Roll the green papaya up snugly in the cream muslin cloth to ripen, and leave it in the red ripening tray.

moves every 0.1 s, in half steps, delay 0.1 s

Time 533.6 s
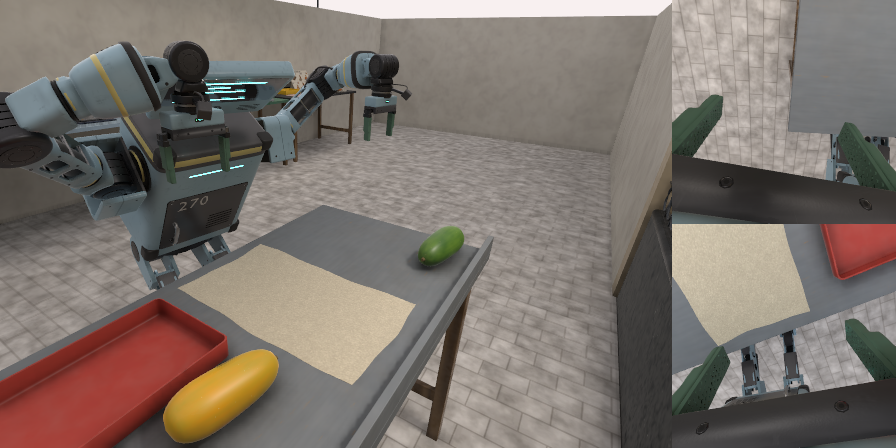C525 R434569437500600501432500427110e369540404 L539573563499600500432499427110e490535621

hold
B499497501
B495491504
B491482507
B488475510
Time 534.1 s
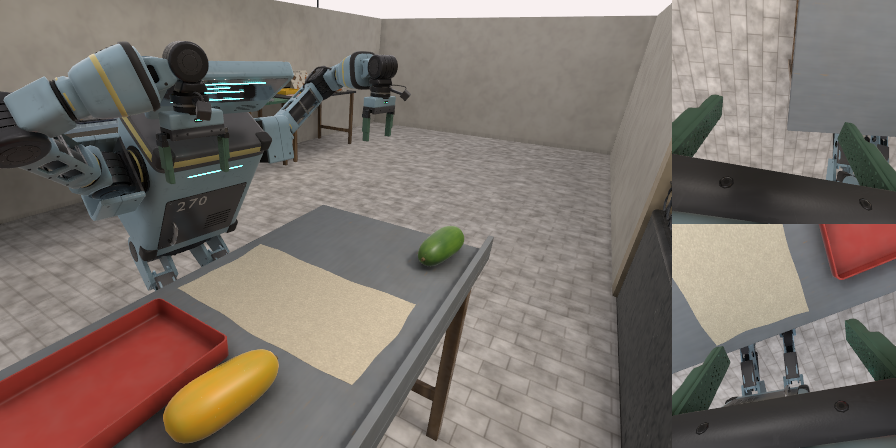C525 R433569436500600501432500426110e368540404 L537573564499600500433499426110e488535621

B486472511
B487474511
B490480508
B494489505
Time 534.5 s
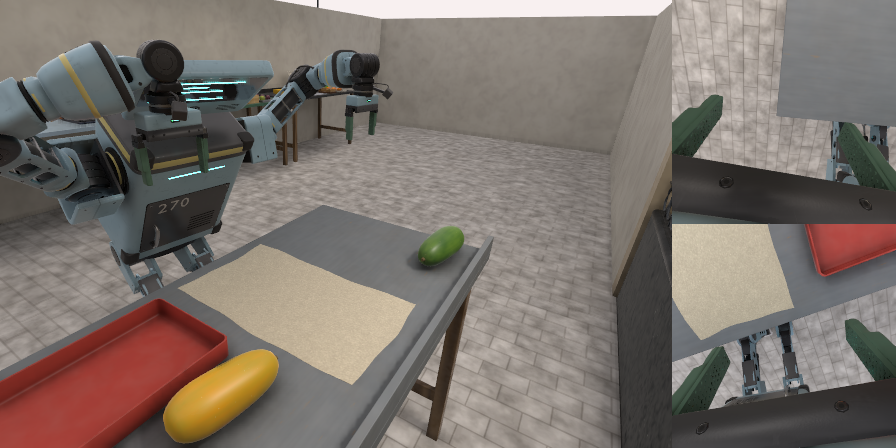C525 R423569433500600501435501424110e361540399 L523572563499600500435500424110e474535619

hold
hold
hold
hold
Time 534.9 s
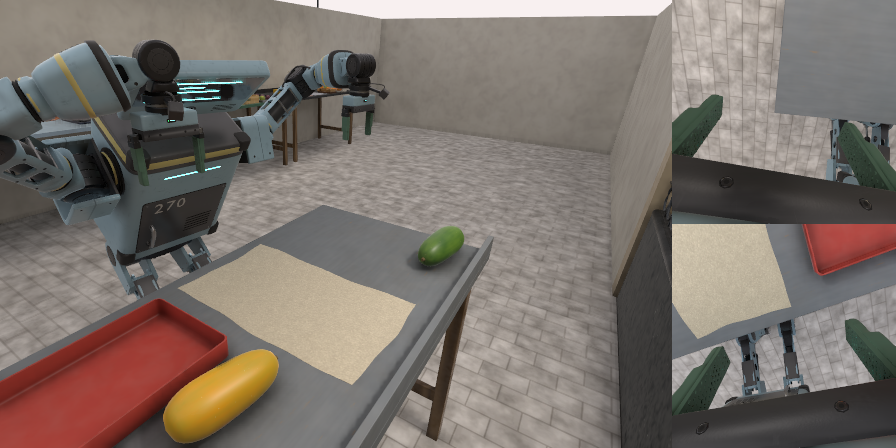C525 R422569433500600501435500424110e359540397 L522573564499600500436499424110e470535619

hold
hold
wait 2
L499502502
L498504504499498502500
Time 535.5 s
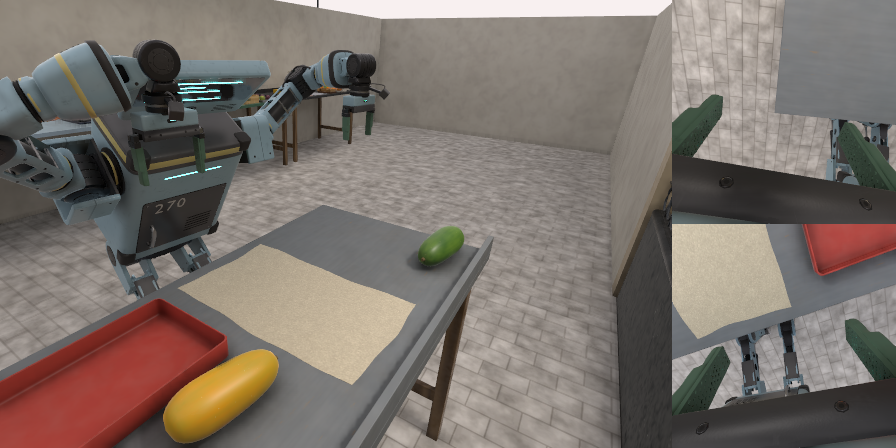C525 R422569433500600501435500424110e359540398 L521573564499600500436499424110e470535619

L494510508497494503500
L493518512496492505500
L490526513496490505500e503532523
L486532513495490507500e506542527
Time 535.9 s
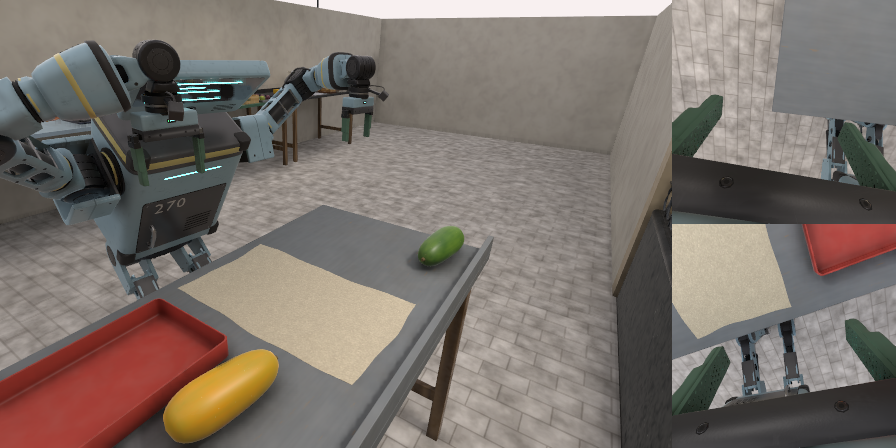C525 R422569433500600501435500424110e359540397 L520575565497600498438497421110e470537621

L484536513493488510500e508548527
L481542509493488510500e510556526
L478546501493488512500e514562523
L475550493494490513500e518566519
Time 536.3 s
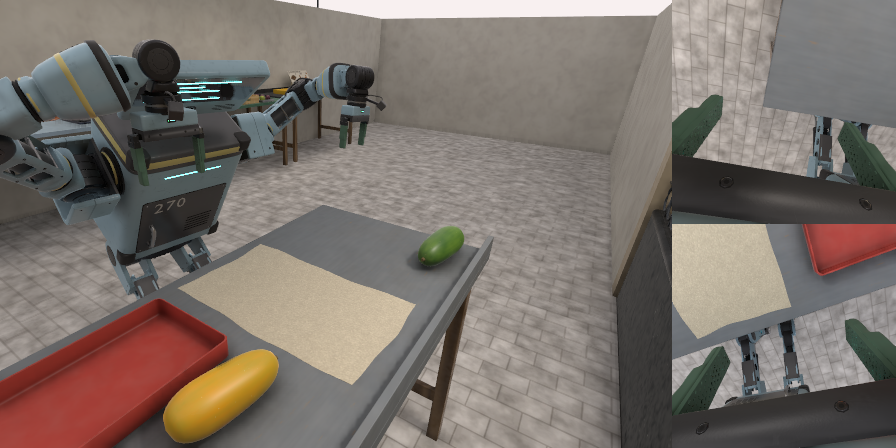C525 R422569433500600501435501424110e359540397 L517583568492599493446490417110e472548627

L472550484494492513500e523570512
L470550474494494513500e528576506
L465548465497496512500e532574496
L464544456498500510500e536568487
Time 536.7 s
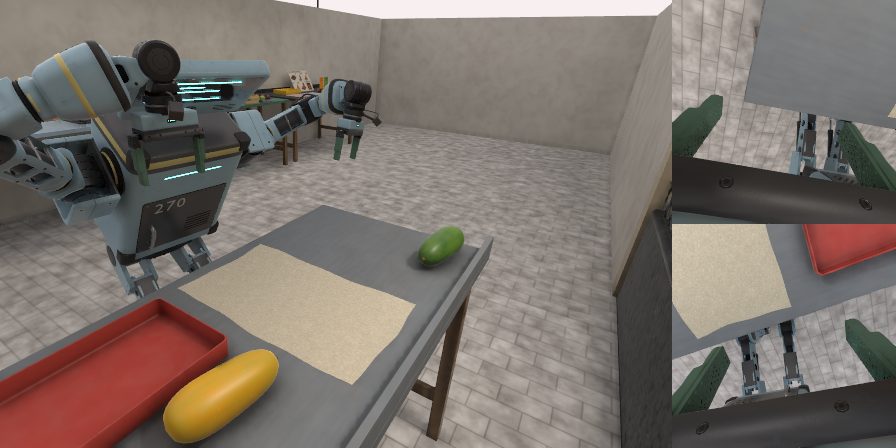C525 R422569433500600501435500424110e359540397 L511593564483598487453481414110e476563630

L463536449499502506500e543566477
L461530444500504504500
L458524441502508501500e551556459
Re498500499 L458518441503510499500e550546450
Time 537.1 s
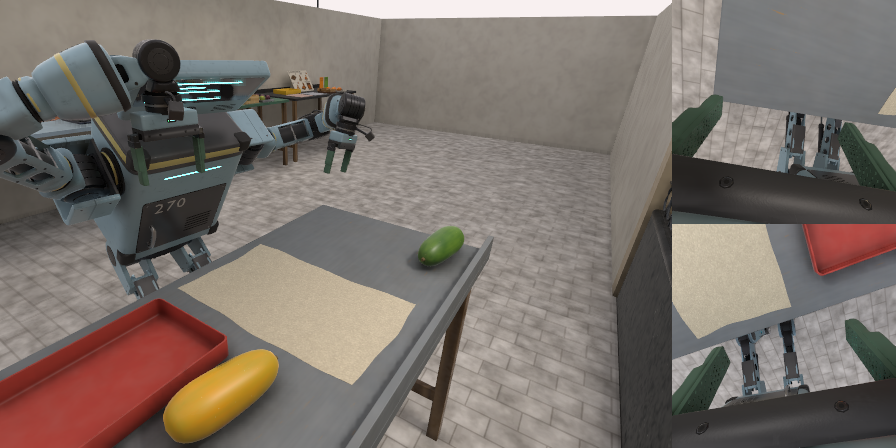C525 R422568433500600501435500424110e359540398 L502601553478597487453478415110e485577626

L460512441504510495500e549530443
L458506445506510492500e547522442
L460502450505510489500e541512439
L464500456506510487500e537502440
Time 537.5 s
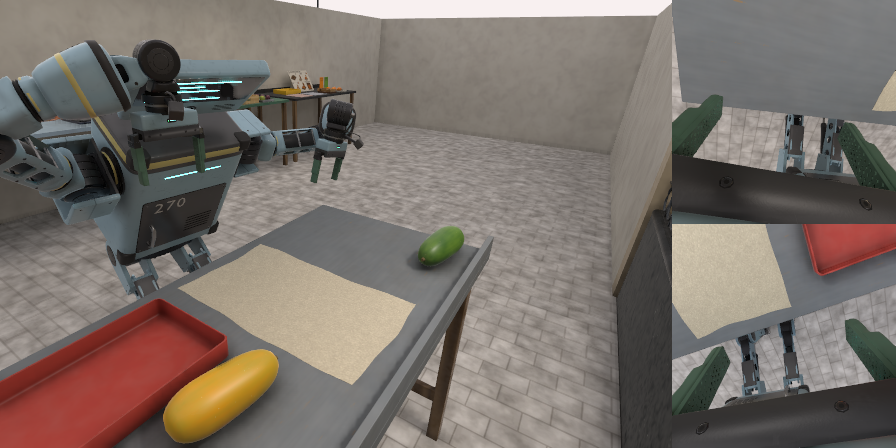C525 R422569433500600501435500424110e359540398 L494604541481598492446483418110e495585614

L466498462506508487500e533498444
L470498468506508487500e527490447
L476496474504506486500e521486457
L481494479501506487500e517490461
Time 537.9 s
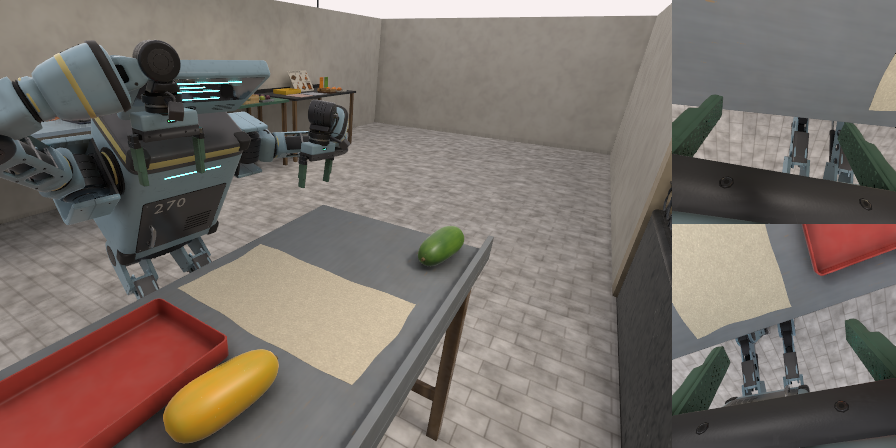C525 R422569433500600501435500424110e359540397 L486604533490600498439492421110e503585602

L483496484502504490500e513490469
L487498490503504493500
L492498492501502494500
hold
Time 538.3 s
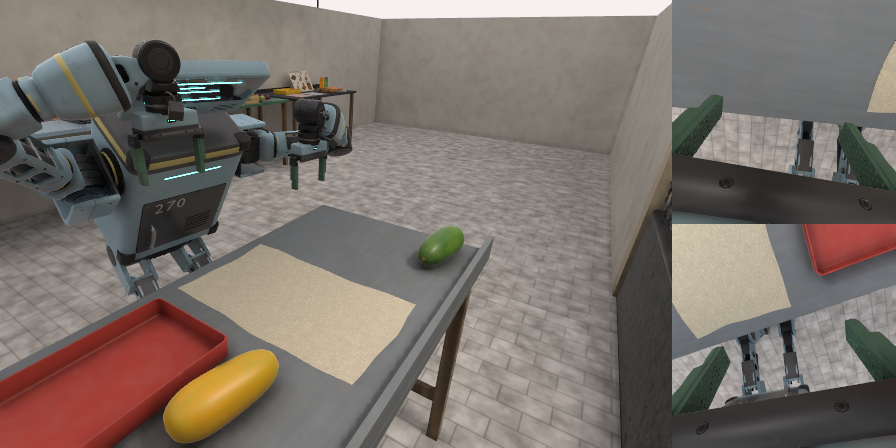C525 R422569433500600501435500424110e359540398 L483603529499600500436499423110e506582595

hold
hold
L518500493501510498500e499490502
L539502484502520494500e501488498
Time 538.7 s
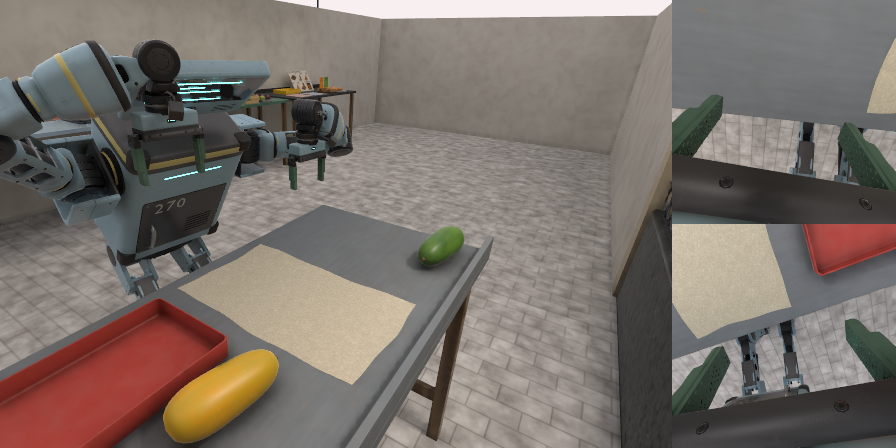C525 R422569433500600501435500424110e359540398 L482603529500600500436500423110e506582594

L568504473504532491500e502484494
L593506462505544489500e504478491
L606508456504552486500e504468486
Re500502500 L611508454504554486500e502462486
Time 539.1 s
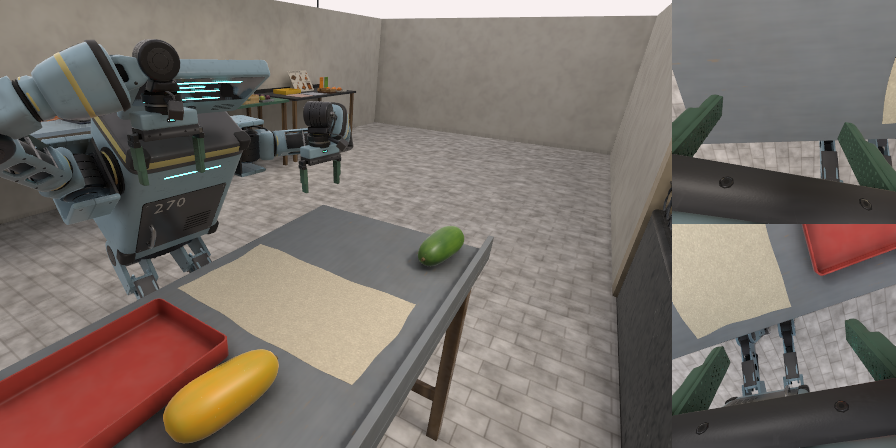C525 R422568433500600501435500424110e359540398 L496604523506600502420505440110e507578592

L612506453505554485500e504468476
L612506453503554484500e508486466
L612506453503556484500e510498463
L612506453503556484500
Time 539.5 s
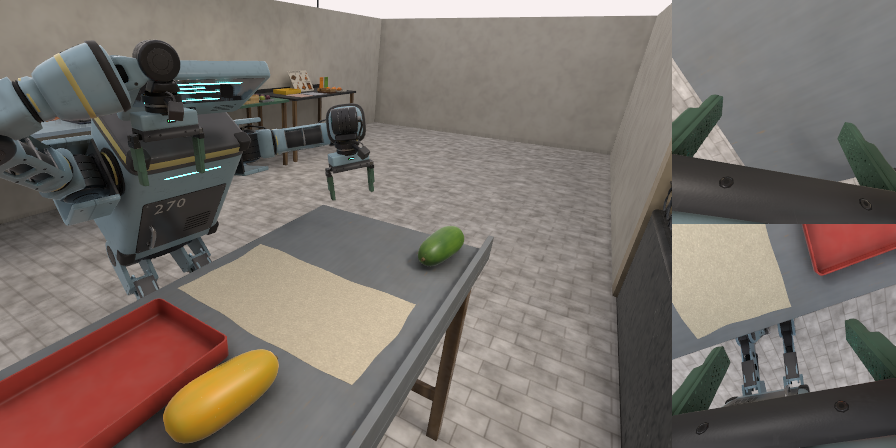C525 R422569433500600501435500424110e359540398 L520606513516599501404516476110e508573587

L612508453505554485500
L611508450505554485500
L611508450503556484500
L610506452503554484500
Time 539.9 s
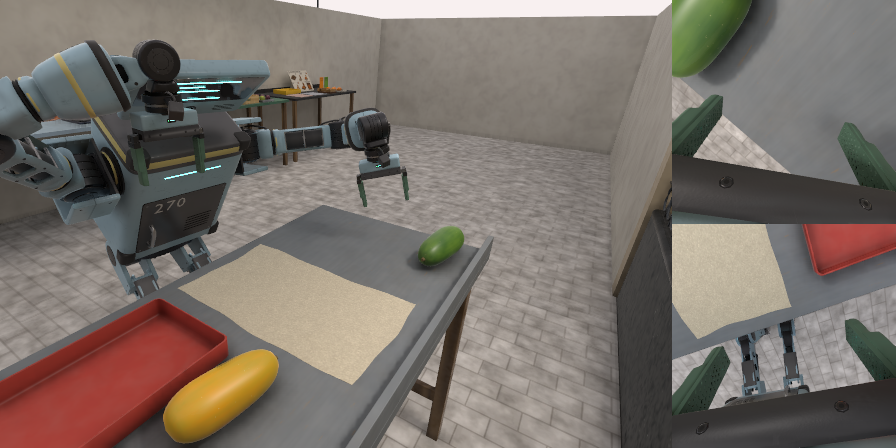C525 R422569433500600501435500424110e359540398 L544607503525597495405525517110e510574578

L608506451503552484500
L601506452503550484500
L577506463503540488500
L552504477501526492500
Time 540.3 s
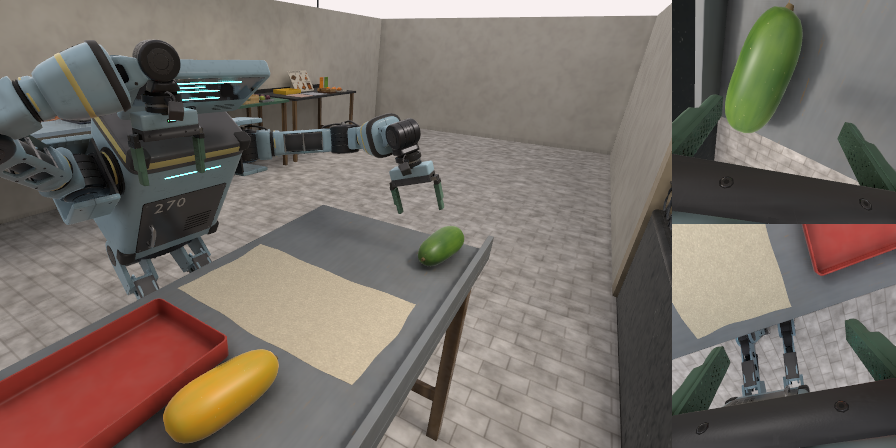C525 R422569433500600500435500424110e359540398 L567609493531594487422534552110e511575565

L525502487501514494500
L509500495
hold
hold
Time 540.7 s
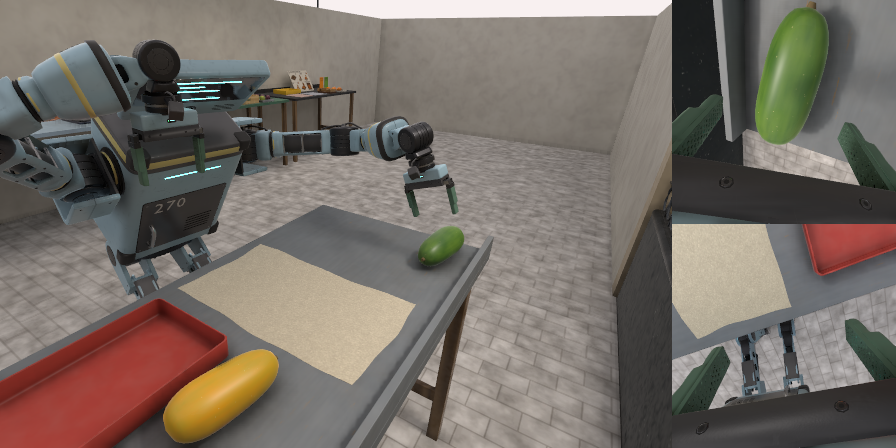C525 R422569433500600501435500424110e359540398 L574609490533593484430536562110e511575560

L503516499
L509534500500502500500
L516556498500504500500
L520570493
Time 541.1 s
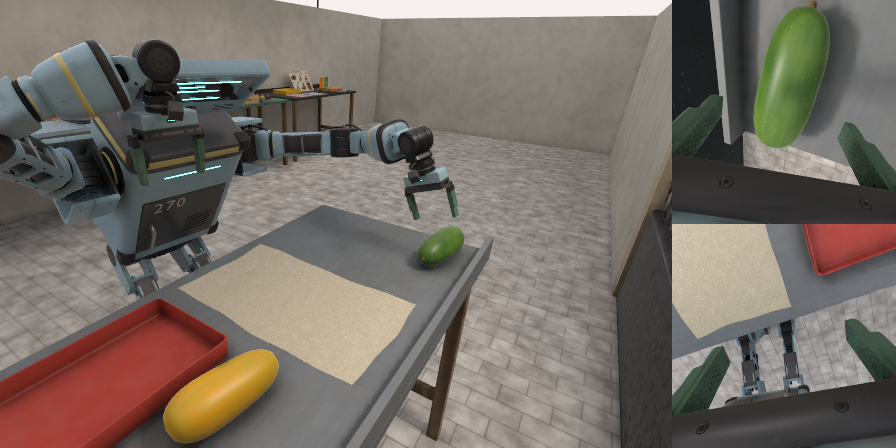C525 R422569433500600501435500424110e359540398 L575613490533593483431536563110e511576560

L523574492501502498500e501528483
L522568490501502498496e498524480
L519556491e497522477
L517542492e496518479
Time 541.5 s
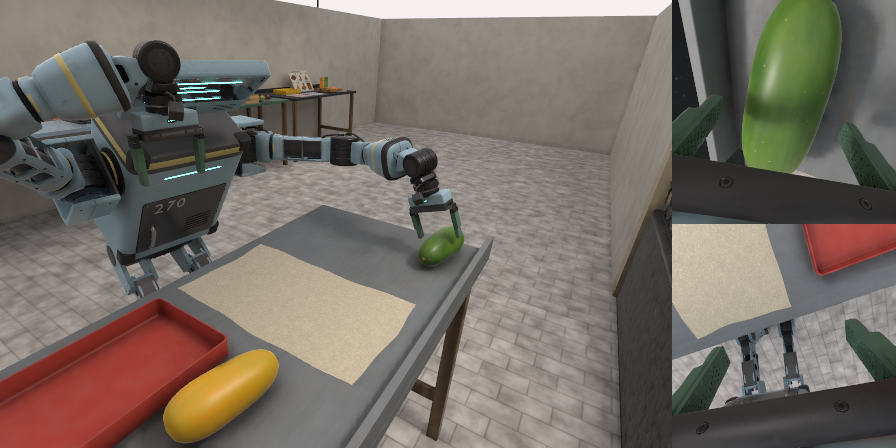C525 R422569433500600501435500424110e359540398 L579628488533593483432536564110e511582556

L511528496e501510483
L506516496
L503506499
hold
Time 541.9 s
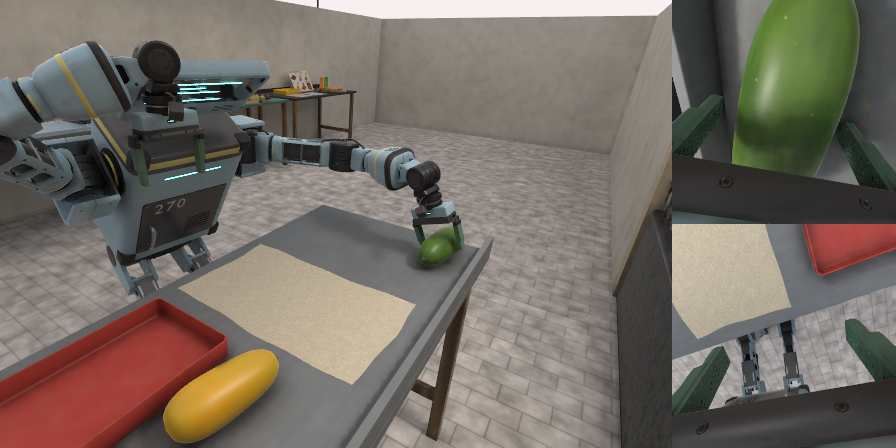C525 R422569433500600501435500424110e359541398 L582635487533593483432536564106e510585553

hold
L500500500500500500460
L500500500500500500460
L500500500500500500460
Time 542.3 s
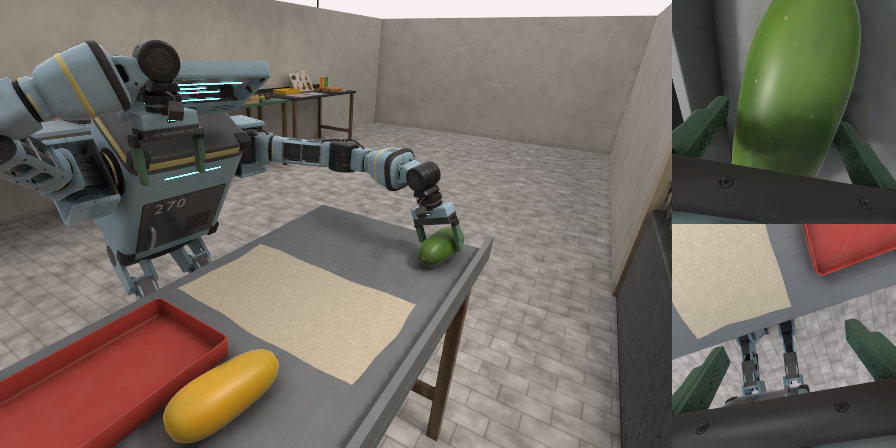C525 R422569433500600501435500424110e359541398 L582635487534593483432536564092e510585553

L500500500500500500490
L500500500500500500490
L500500500500500500490
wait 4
L500486500
L498468499
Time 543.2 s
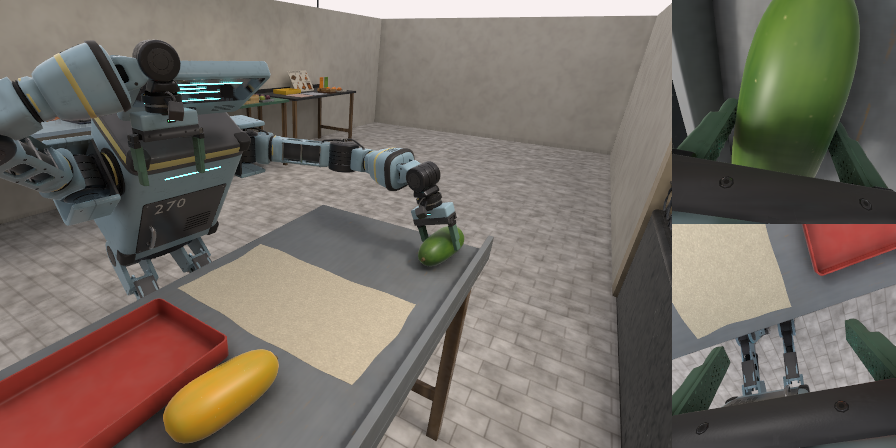C525 R422569433500600501435500424110e359541398 L582635487534593483432536564082e510585553

L491440492500498500500
L474420484
L449420471500498500500
L431434464500496500500
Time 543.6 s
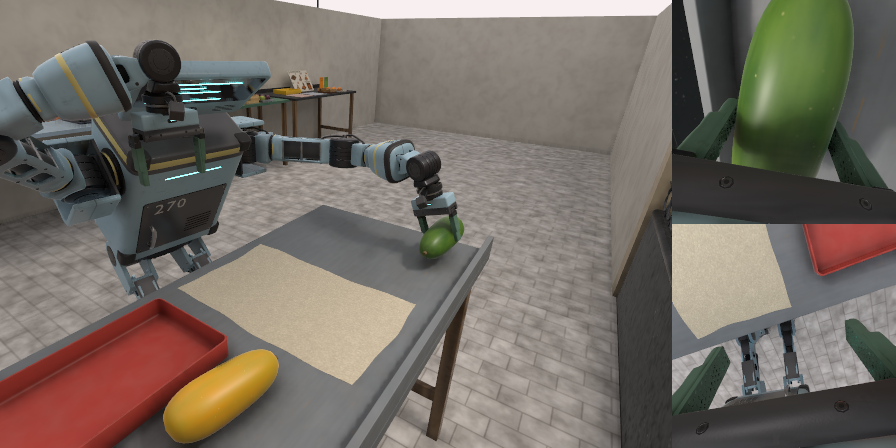C525 R422569433500600501435500424110e359541398 L579625485533593484432536564082e510581552

L416456453e499478502
L406476446500496500500e498486495
L398490443500496500500e497494486
L396500442500496500500e496498479
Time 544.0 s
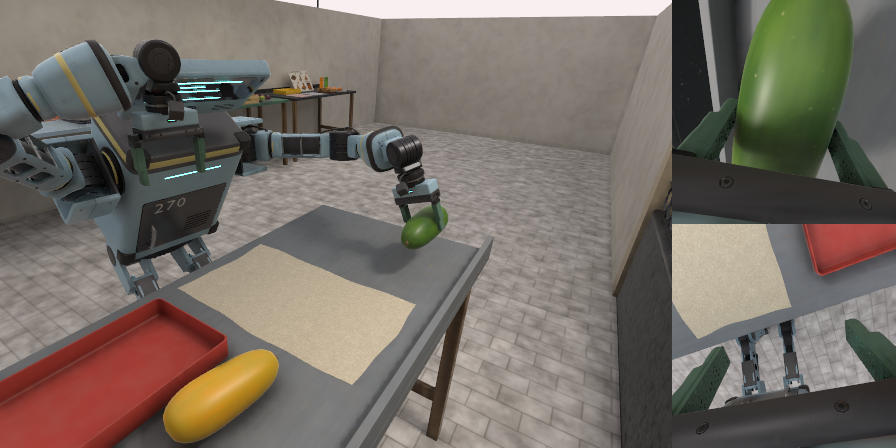C525 R422568433500600501435500424110e359540398 L562615476534593485430536562082e510576553

L396500442e495496472
L396500442500496500500e492494464
L396498442500496500500e489496454
L397496440498496499500e485494448
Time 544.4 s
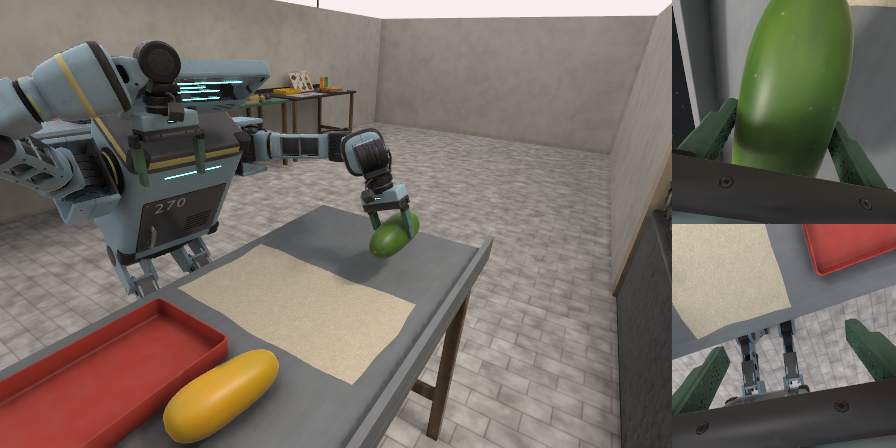C525 R422569433500600501435500424110e359540397 L540616463535593486428536560082e509576547

L396498442499496502500e482496442
L396496442e478494436
L396502442500498500500e473498432
L400498444501496498500e468494434
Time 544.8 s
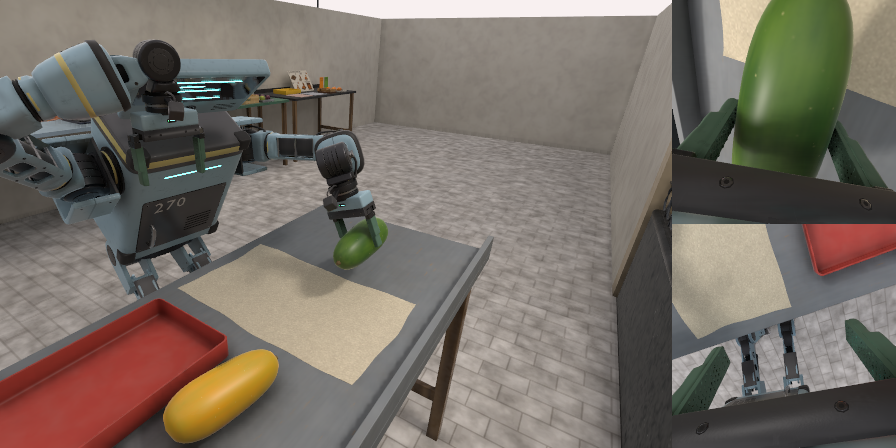C525 R422569433500600501435500424110e359540397 L518616451534593486426536557082e505575535

L401500446500496500500e464496432
L407508449500496500500e462504436
L418518454e463508440
L432520460498498499500e466506453
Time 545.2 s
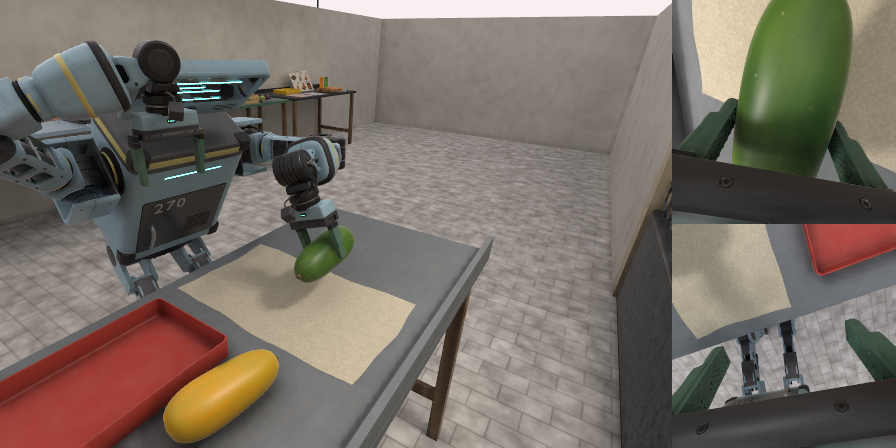C525 R422569433500600501435500424110e359541398 L497618439535593488425536555082e498575520

L448520473498498499500e475508467
L466516483500498500500e482508477
L483510493e490506487
Le497498497
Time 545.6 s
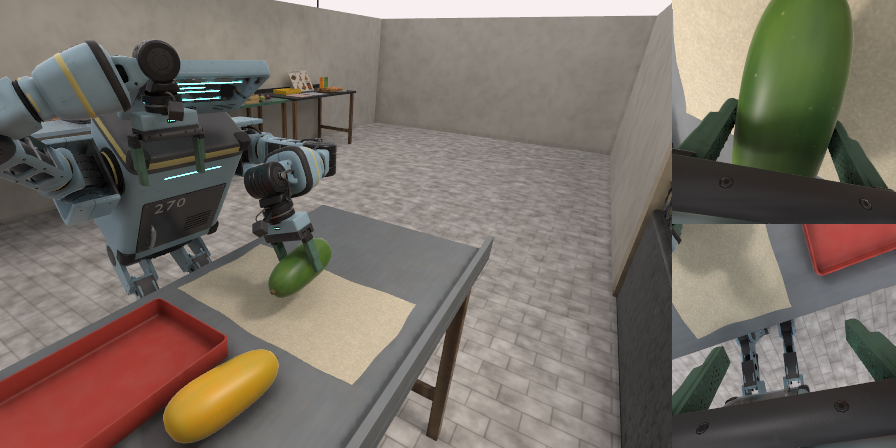C525 R422569433500600501435500424110e359541398 L485622432536593488424536554082e492577512

hold
hold
L500506500
L498516499
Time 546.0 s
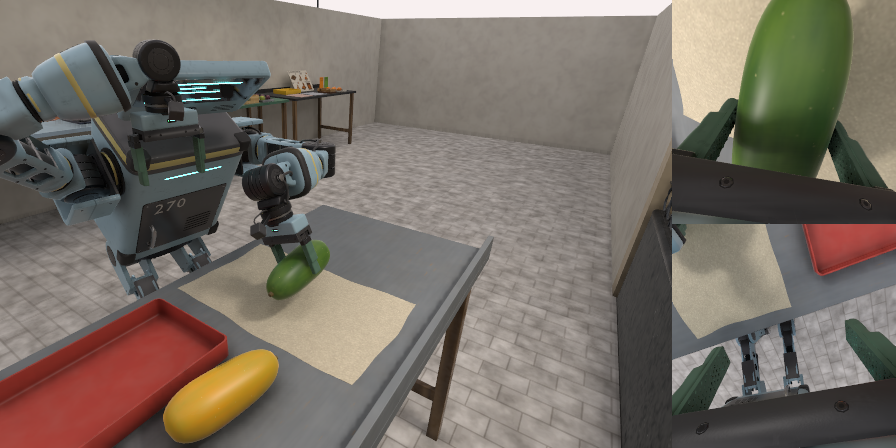C525 R422569433500600501435500424110e359540398 L485623432535593488424536554082e492577511

L500532500
L499540502
L499540502
L498528499
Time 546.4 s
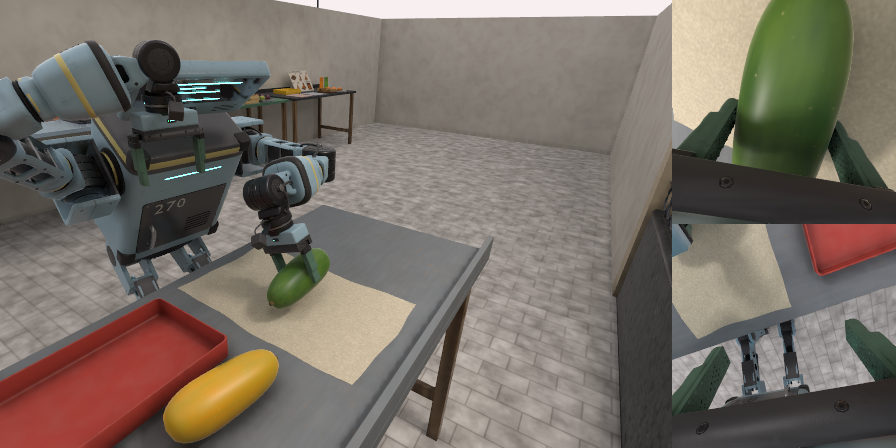C525 R422569433500600501435500424110e359540398 L485630432535593489424536554082e492581511

L500518500
L499510502
L499504502
L500504500500500500524
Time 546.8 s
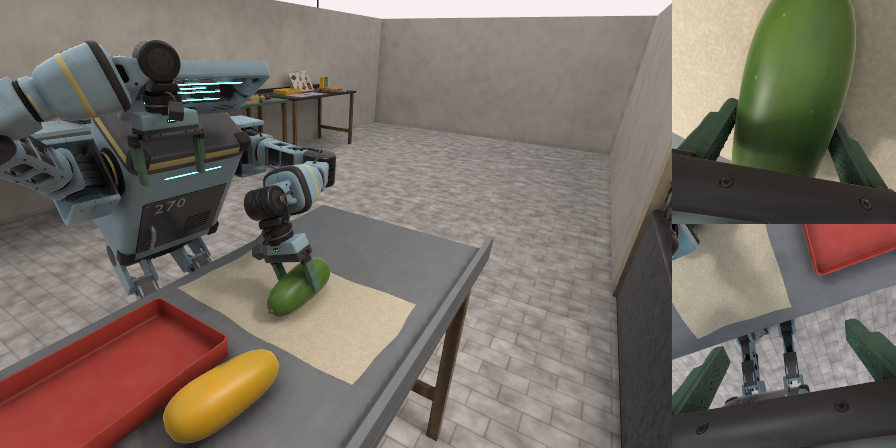C525 R422569433500600501435500424110e359540398 L485634432535593488424536553082e492584512

hold
hold
L499502502
hold
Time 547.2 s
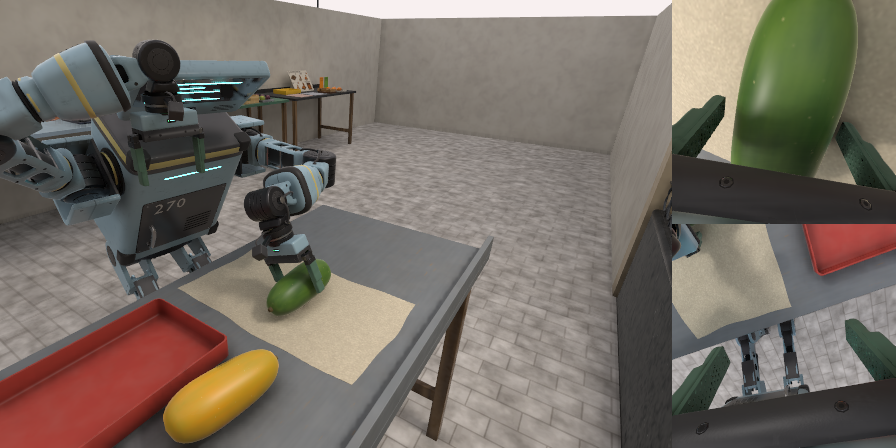C525 R422569433500600501435500424110e359540398 L485635432535593488424536553106e492584512

hold
hold
R498520506 L493484501
R497542512500498500500 L485464504
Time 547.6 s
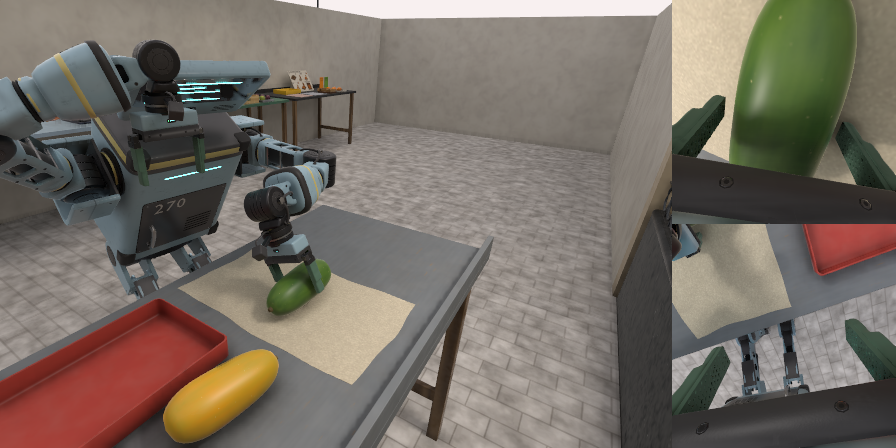C525 R422569433500600501435500424110e359540398 L485635432535593488424536553106e492584512

R497572518500496500500 L476440509500496500500e498464499
R494598524500494500500 L471424516499490502500e496454498
R493612527500494500500 L469420526498476506500e498454504
R492614529500494500462 L468432539495462511500e500442509
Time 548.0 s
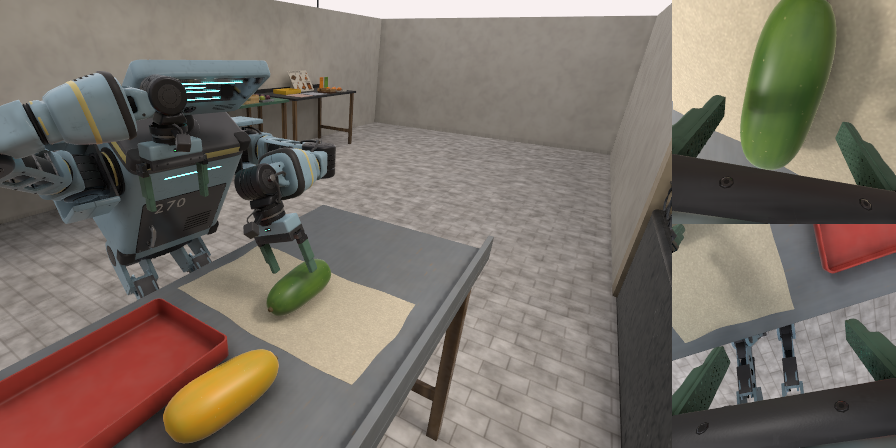C525 R421586437500600500438500422110e359546395 L480621435535593489420536549106e492578511

R493614527500496500500 L468456554494452513500e508436523
R494614524500496500460 L468482565494446513500e513442532
R496616520500494500460 L466506574494444515500e521470537
R497610516501494498463 L461516579494444515500e528500541
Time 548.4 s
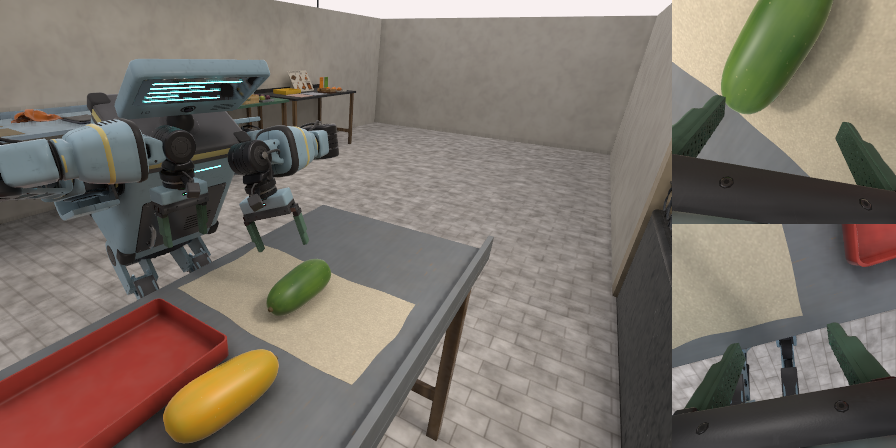C525 R419612443499600500440499420072e362555391 L473613447529596497406530515106e493566516

R499590513501496498500 L461524581494444515500e529514539
R499564508500498500500 L461524581494444515490e530518541
R498532504500498500500 L461522581493444517500e528514545
R499512502 L461528581495444517464
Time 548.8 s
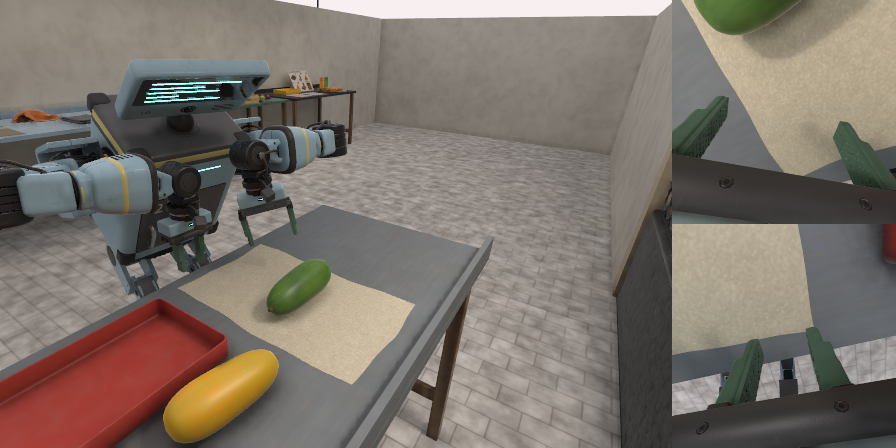C525 R419629445500600500443500418042e366564390 L464618464520598501405519474096e499566524

L460530578495444515500
L458532573494444515460
L457538569494444515500
L460538563494448515500
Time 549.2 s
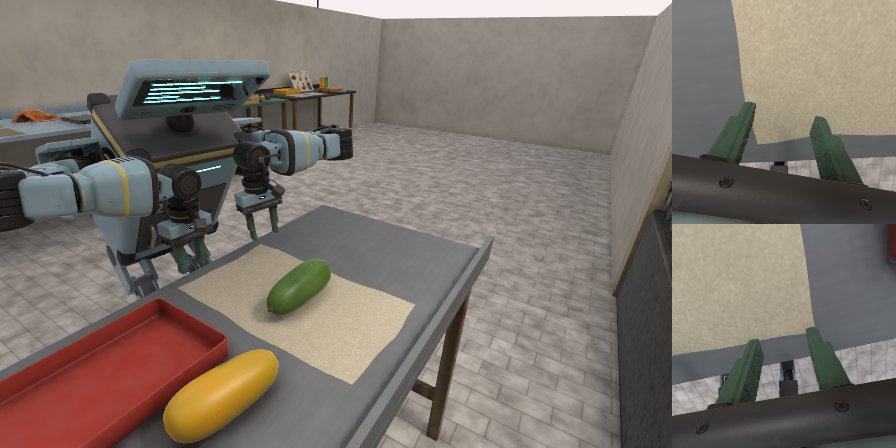C525 R419630445500600500443500418042e367565389 L455624481508600502423507437046e504571534

L468530549495460511500
L479520533497472507500
L488510517500486504500
hold
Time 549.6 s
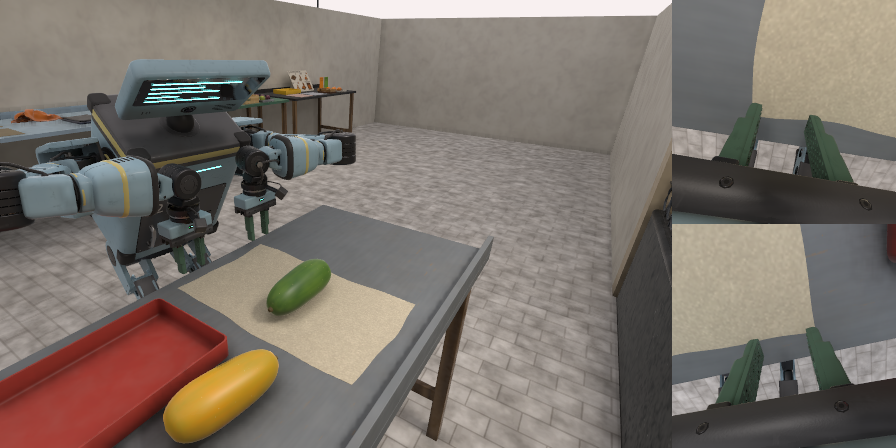C525 R419630445500600500443500418042e367565389 L449630490501600500442500418042e507576540

hold
L501500498500500500500
R500502500 L500502500
R499514502 L497512501
R499526502 L495526502
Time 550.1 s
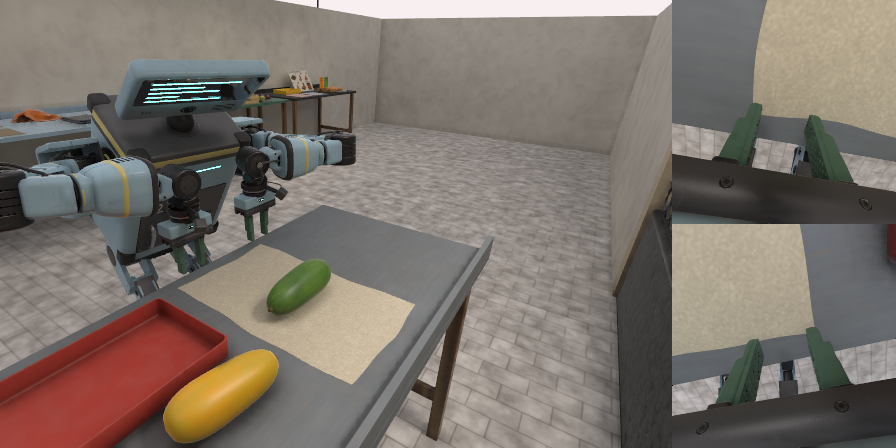C525 R419630445500600500443500418042e367565389 L449630490500600500443500418042e507576541

R501536503 L492536503
R501540503 L489542504
R499536502 L492538503
R500528500 L497530503
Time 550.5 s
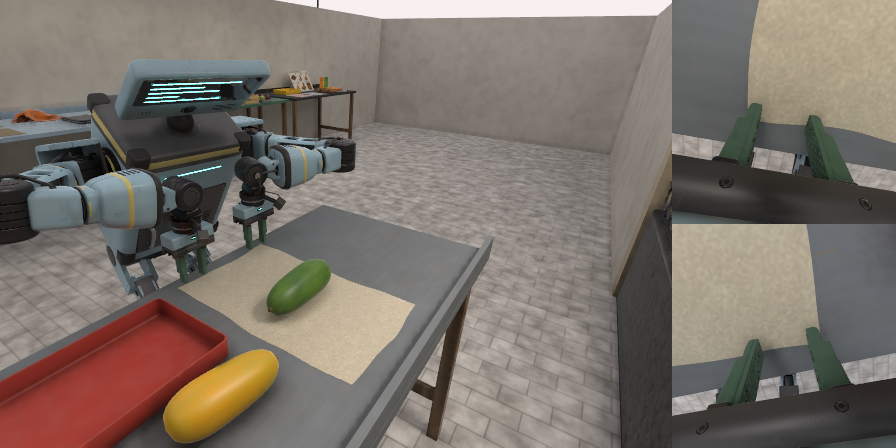C525 R419638446500600500443500418042e368569389 L447638491500600501443501418042e507581540

R500520500 L499522502
R500514500 L500516500
R500510500 L500512500
L500510500
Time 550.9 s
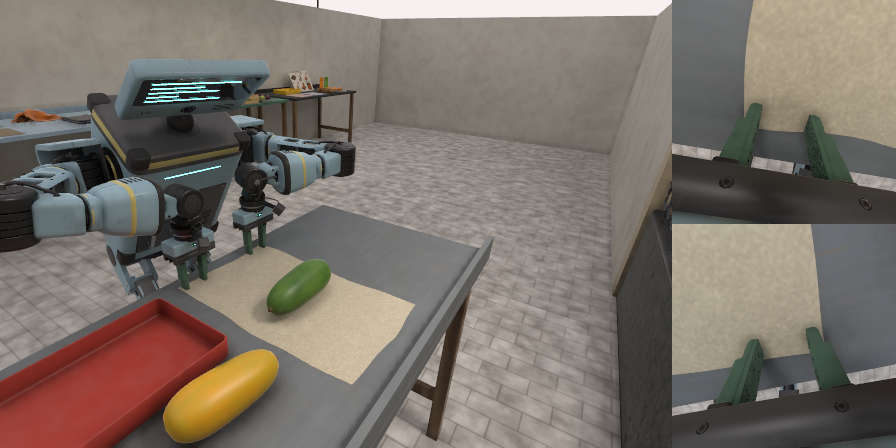C525 R419641446500600500443500418042e369572389 L447641491500600500443500418041e507584540

L500508500
L500506500
R500506500
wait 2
R500506500500500500490 L501504498500500500490
R501506503 L499504497
